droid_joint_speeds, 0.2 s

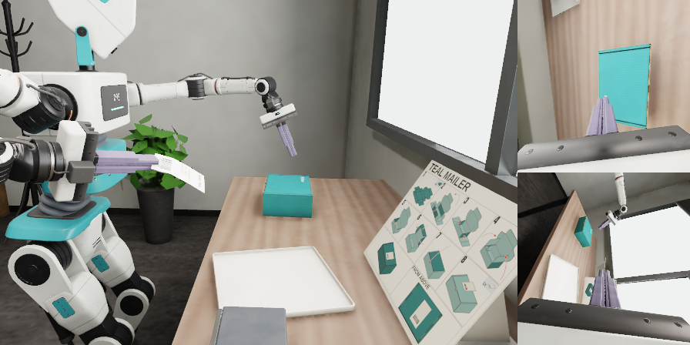R joints 27 128 -71 108 36 68 -23, 360 -427 1081, 70 69 -16, 35 -13 93, 0. L joints 97 28 -94 60 89 -69 -56, 698 201 972, 39 -12 -91, -92 -6 -39, 0. Torso joints 337. Base. Camera 565 -1129 1249, 1 97 -26, 100 0 1

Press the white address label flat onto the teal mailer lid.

[-0.16, -0.20, 0.49, 0.51, 0.06, -0.69, -0.23, 1.00, -0.10, -0.09, 0.04, -0.13, -0.05, 0.22, -0.56, 0.96, -0.004, 0.000, 0.000, 0.00]
